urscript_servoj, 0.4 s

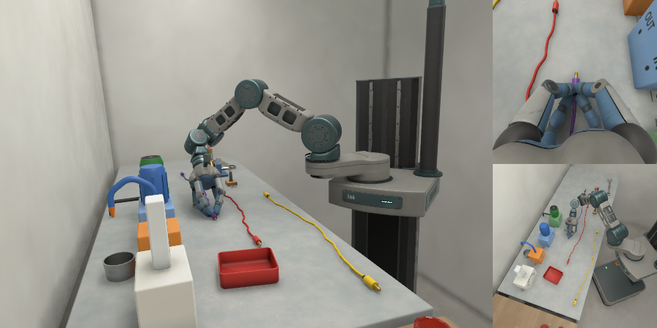R joints 40 36 52 85 -65 56 56, 453 -354 22, 39 56 -73, 29 -83 -48, 6, tips 0 -10 158, 11 0 158, 0 16 155, -16 0 155. Torso joints 582. Base. Camera 1236 365 391, -79 -58 -21, -58 81 -6
servoj([0.6996, 0.6335, 0.9078, 1.4852, -1.1425, 0.9769, 0.9696])
rq_move(245)
set_thumb([0.000, -0.010, 0.158])
set_index([0.011, 0.000, 0.158])
set_middle([0.000, 0.016, 0.155])
set_ring([-0.016, 0.000, 0.155])
set_torso([0.582])
set_base([0.000, 0.000, 0.0000])

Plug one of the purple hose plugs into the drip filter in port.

servoj([0.7030, 0.6259, 0.8984, 1.4850, -1.1543, 0.9808, 0.9905])
rq_move(255)
set_thumb([0.000, -0.002, 0.155])
set_index([0.003, 0.000, 0.153])
set_middle([0.000, 0.012, 0.154])
set_ring([-0.012, 0.000, 0.154])
set_base([0.000, 0.000, -0.0002])
